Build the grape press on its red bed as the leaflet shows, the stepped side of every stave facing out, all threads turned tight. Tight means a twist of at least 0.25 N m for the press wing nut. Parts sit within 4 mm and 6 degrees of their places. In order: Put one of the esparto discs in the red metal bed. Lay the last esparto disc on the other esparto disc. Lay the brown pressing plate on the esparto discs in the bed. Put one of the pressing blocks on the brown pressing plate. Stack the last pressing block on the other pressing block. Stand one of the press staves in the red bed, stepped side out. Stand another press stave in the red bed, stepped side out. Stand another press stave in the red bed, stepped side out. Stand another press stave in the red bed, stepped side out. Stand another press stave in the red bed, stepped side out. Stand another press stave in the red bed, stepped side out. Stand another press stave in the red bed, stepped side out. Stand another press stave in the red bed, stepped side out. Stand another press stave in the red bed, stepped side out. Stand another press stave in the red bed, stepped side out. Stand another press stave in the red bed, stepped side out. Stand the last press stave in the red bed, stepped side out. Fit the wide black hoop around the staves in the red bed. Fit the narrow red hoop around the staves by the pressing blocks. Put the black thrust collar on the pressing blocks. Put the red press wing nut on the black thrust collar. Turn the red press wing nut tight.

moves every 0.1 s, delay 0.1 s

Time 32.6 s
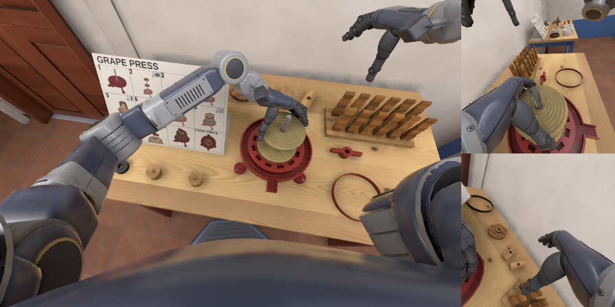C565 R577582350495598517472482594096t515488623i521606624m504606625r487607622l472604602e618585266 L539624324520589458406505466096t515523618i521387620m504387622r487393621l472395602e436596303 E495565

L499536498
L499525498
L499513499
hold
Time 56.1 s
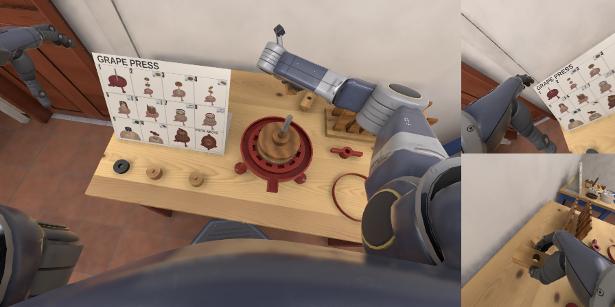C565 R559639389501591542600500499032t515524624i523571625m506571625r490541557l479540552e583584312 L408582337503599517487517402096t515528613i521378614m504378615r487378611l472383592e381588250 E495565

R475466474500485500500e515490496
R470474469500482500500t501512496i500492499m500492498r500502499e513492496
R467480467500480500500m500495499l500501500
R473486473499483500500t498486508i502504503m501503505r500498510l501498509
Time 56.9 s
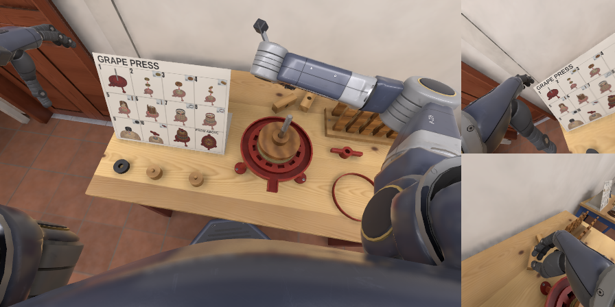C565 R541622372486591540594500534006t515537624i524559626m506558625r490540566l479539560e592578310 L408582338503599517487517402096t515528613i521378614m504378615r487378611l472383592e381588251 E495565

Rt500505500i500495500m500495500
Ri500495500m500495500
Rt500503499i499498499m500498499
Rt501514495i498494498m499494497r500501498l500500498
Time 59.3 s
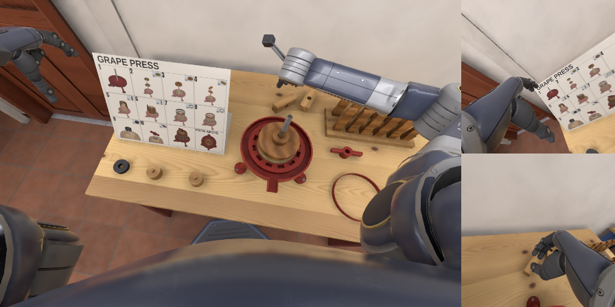C565 R547630376479595522568498573017t515531624i524563625m506563625r490539565l478539559e603574302 L408582338503599517487517402096t515513623i523394624m506394625r490460566l479461560e381588251 E495565

R514515509496472495500t500496500i500504500m500504500e514490488
R513514509497472495500t500489500i500510500m500510500e510488492
R513514508498471494500e507486496
R513515508499471494500e504488499
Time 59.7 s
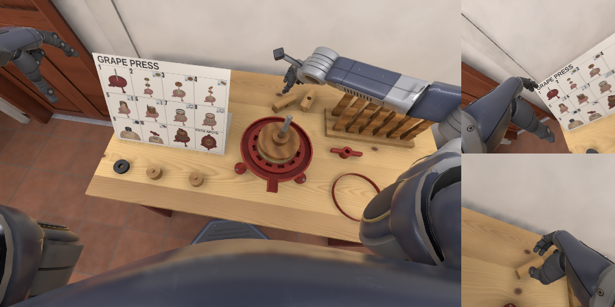C565 R553637380481598507530499595037t515521624i524573625m506573625r490540566l479539559e609570297 L408582338503599517487517402096t515513623i523394624m506394625r490460566l479461560e381589251 E495565

R513515507500472494500e501489502
R513515507501473493500e498490505
R512514507502473493500e495491508
R510512507502475494500e495500506
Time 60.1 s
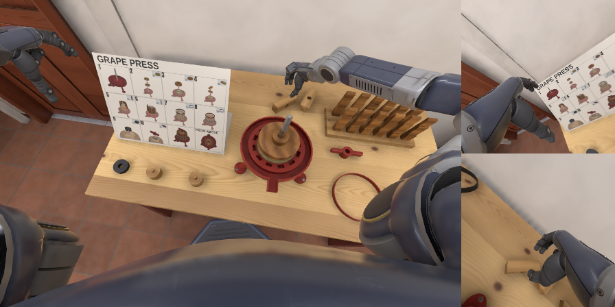C565 R559644383490599500488498599045t515517624i524576625m506577625r490540566l479539559e610564297 L408582338503599517487517402096t515513623i523394624m506394625r490460566l479461560e381588251 E495565

R510511507501477494500
R509513505501479495500
R507517503501482496500
R505516501500487497500
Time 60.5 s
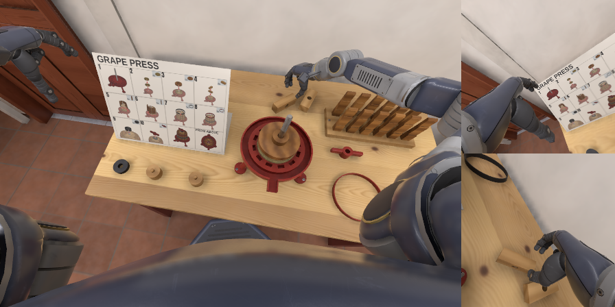C565 R564650386498600500456499590045t515517624i524576625m506577625r490540566l479539559e608569298 L408582338503599517487517402096t515513623i523394624m506394625r490460566l479461560e381588251 E495565

R502508500
hold
hold
hold
hold
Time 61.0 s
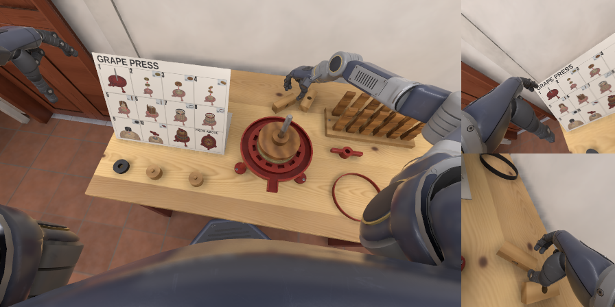C565 R565653387499600499449500586045t515517624i524576625m506577625r490540566l479539559e607575298 L408582338503599517487517402096t515513623i523394624m506394625r490460566l479461560e381588251 E495565

R500510499
R500520499t500505500i500496500m500496500
R500523498i500499500m500498500e492514501
R500519499t501512499i499495500m500495499r500500498l500500499e492511502
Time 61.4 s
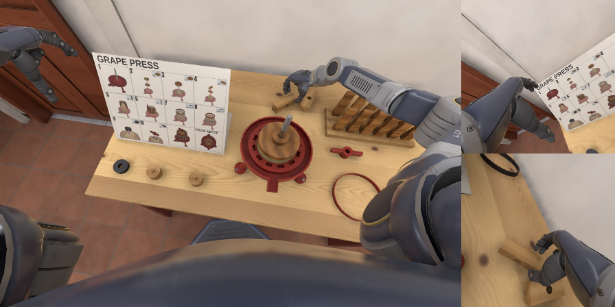C565 R565659387499600499449500586041t515519624i524574625m506575625r490540566l479539559e605578298 L408582338503599517487517402096t515513623i523394624m506394625r490460566l479461560e381588251 E495565

R500511499t500502500i500499500m500499500r501500500l501500500e495507501
Rt500509498i500494499m500495499r500500499l501500499
Rt499496501i500500501m500500501r500500501l500500501
Rt499500501i500498501m500498501l500500501
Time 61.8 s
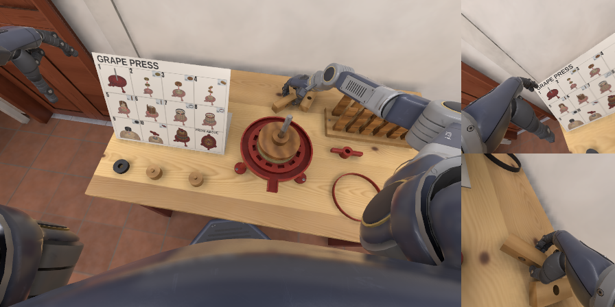C565 R565663387499600499449500586029t515527623i524570625m506571624r490540565l479539559e603581298 L408582338503599517487517402096t515513623i523394624m506394625r490460566l479461560e381588251 E495565

Rt500496501i500502501m500496501
Ri500501500m500495500
Rt500498500m500494500
Rm500494500
Rm500497500
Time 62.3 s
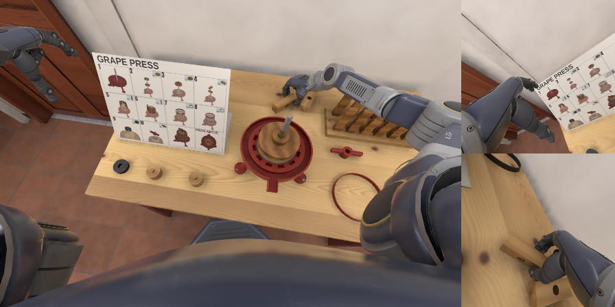C565 R565663387500600500449500586032t515523624i524572626m506567626r490540566l479539560e603581298 L408582338503599517487517402096t515513623i523394624m506394625r490460566l479461560e381588251 E495565

Rt501511498i500494499m500496498r500500499l500500499
Rt502521495i499489498m500493496r500500497l500500497
Rt502527492i499487497m500489495l501500497
Rt501523493i499490497m499487494r500500497
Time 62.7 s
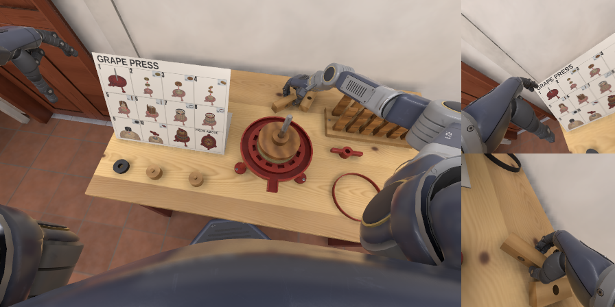C565 R565663387500600500449500586026t516526624i523567625m506566626r490540565l479539558e603581298 L408582338503599517487517402096t515513623i523394624m506394625r490460566l479461560e381588251 E495565

Rt501524493i499489497m499485494r500500497l501501498
Rt501524492l500500498
Rr500500497l500500498
Rl500500498
Rr500501497l500501498
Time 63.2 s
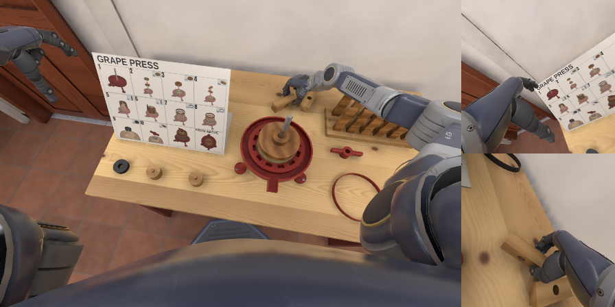C565 R565663387500600500449500586025t516526624i524566625m506565625r490540560l479539554e603581298 L408582338503599517487517402096t515513623i523394624m506394625r490460566l479461560e381588251 E495565

hold
R500498499
Rr500501498l500501498
hold
hold
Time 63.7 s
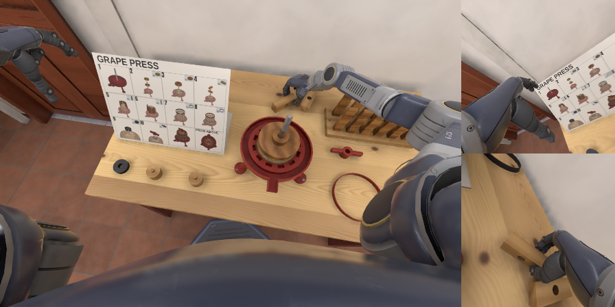C565 R565663387500600499449500586025t516527624i524567625m506565625r490541557l479541552e603581298 L408582338503599517487517402096t515513623i523394624m506394625r490460566l479461560e381588251 E495565

R501486499r499502499
R500472499
R500466499501499500500
R498464498503498499500e510477498
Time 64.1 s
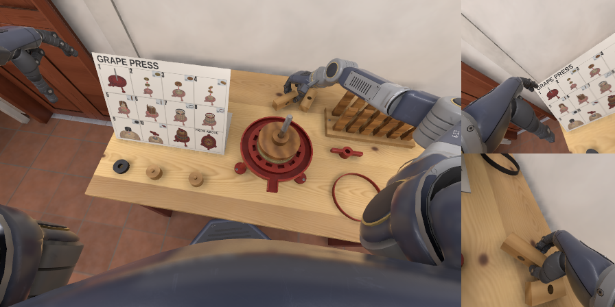C565 R565657387500600500449500586025t516527624i524567625m506565625r490543556l478541551e605577298 L408582337503599517487517402096t515513623i523394624m506394625r490460566l479461560e381588250 E495565

R492459493510492497500e516474490
R486455487517485495500e520477482
R483453484521482494500e520480478
R482453484523481494500e517485478
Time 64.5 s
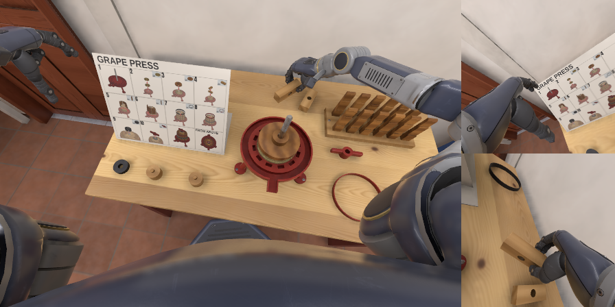C565 R561640385504599515438491578025t516527624i524567625m506565625r490543556l478541551e613567293 L408582337503599517487517402096t515513623i523394624m506394625r490460566l479461560e381588250 E495565

R482454484524481493500e515491477
R482454485524481493500e513496477
R482454485523480494500e510501479
R483455485523480495500e508515477
